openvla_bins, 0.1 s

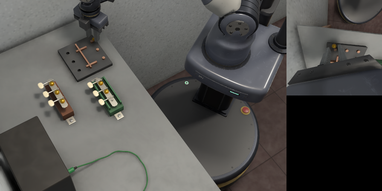R -177 -211 1368, -4 51 86, 82 50 -26, 25. Camera 1116, 4 -51 -86

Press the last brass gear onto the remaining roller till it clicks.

128 130 131 128 128 128 58
